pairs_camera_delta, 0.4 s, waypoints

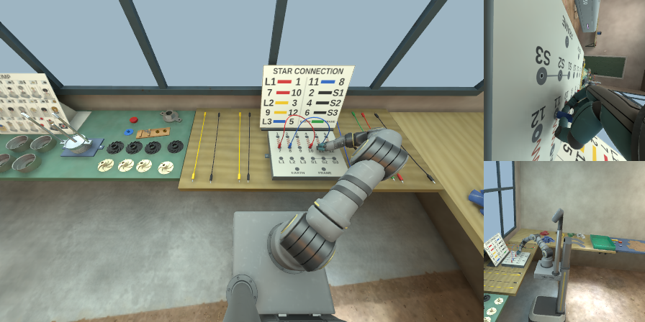R 378 -76 783, -27 -15 95, -92 32 -21, 1, tips 12 29 89, 16 48 92, 6 37 53. Base. Head 0 57. Camera 665, 0 -54 -84

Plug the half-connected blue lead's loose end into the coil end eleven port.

position x=+1 y=+4 z=+8 rotation rx=-0.1 ry=+0.2 rz=-0.1 grip=-1 thumb thumb_x=+5 thumb_y=+17 thumb_z=-9 index index_x=+4 index_y=-20 index_z=-14 middle middle_x=+0 middle_y=+0 middle_z=+0 | base forward=+0 left=+0 turn_left=+0.0 | head pan=-0.1 tilt=+0.0
